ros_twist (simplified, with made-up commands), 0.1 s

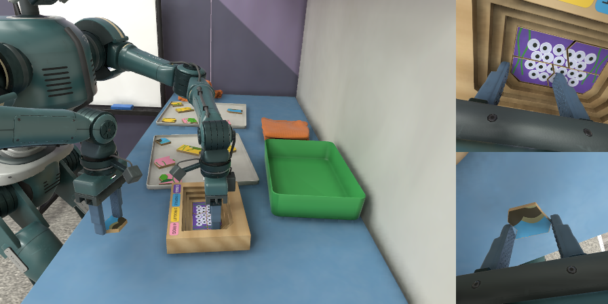R 320 -200 72, 0 0 -100, 0 -100 0, 50. L 510 -66 30, 1 0 -100, -37 93 0, 59. Base. Camera 706 -690 498, -24 88 -42, 96 27 3

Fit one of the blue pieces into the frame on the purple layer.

right_twist: {linear: {x: 0.010, y: 0.022, z: 0.032}, angular: {x: 0.00, y: 0.00, z: 0.00}}
right_gripper: {position: 0.041}
left_twist: {linear: {x: 0.001, y: 0.000, z: 0.047}, angular: {x: 0.00, y: 0.00, z: 0.00}}
left_gripper: {position: 0.069}
cmd_vel: {linear: {x: 0.000, y: 0.000}, angular: {z: 0.00}}
